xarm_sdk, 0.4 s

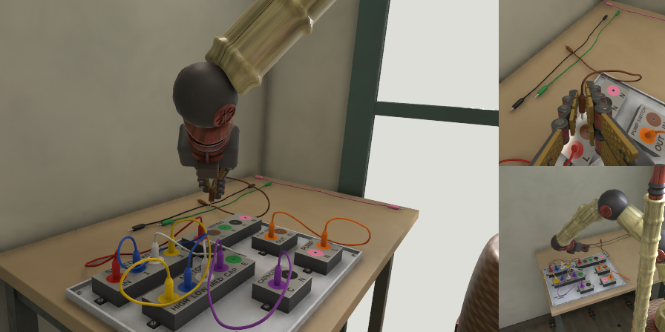R 610 275 121, 53 -55 -64, -71 -70 1, 10. Camera 107 736 316, 65 -73 -22, -74 -67 6
arm.set_servo_cartesian([610.0, 275.0, 120.8, 179.1, -49.9, -44.7])
arm.set_gripper_position(63)

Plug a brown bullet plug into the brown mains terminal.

arm.set_servo_cartesian([606.2, 280.0, 87.8, 179.6, -52.0, -32.0])
arm.set_gripper_position(0)
